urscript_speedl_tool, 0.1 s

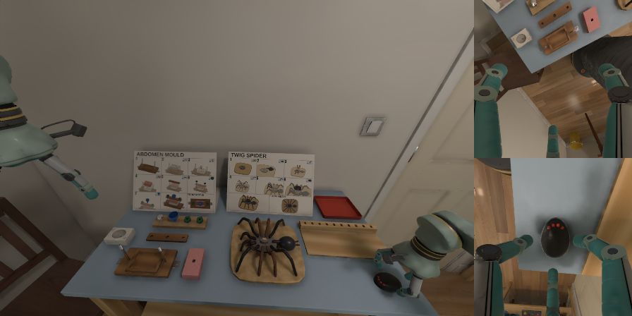R 511 583 250, -1 100 0, 44 0 90, 70, tips 0 -43 147, 37 22 147, -37 21 147. L -395 234 257, 0 100 0, 100 0 -1, 142, tips 0 82 147, 71 -41 147, -71 -41 147. Base. Camera 630, 0 50 87, 100 0 0

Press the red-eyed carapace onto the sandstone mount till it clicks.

speedl(in_tool([0.001, 0.013, 0.062, -0.02, -0.04, 0.04]), a=5) # right
rq_move(130) # right
set_thumb([0.000, 0.000, 0.000]) # right
set_index([0.000, 0.000, 0.000]) # right
set_middle([0.000, 0.000, 0.000]) # right
speedl(in_tool([0.000, 0.000, 0.000, 0.00, 0.00, 0.00]), a=5) # left
rq_move(0) # left
set_thumb([0.000, 0.000, 0.000]) # left
set_index([0.000, 0.000, 0.000]) # left
set_middle([0.000, 0.000, 0.000]) # left
set_base([0.000, 0.000, 0.00])
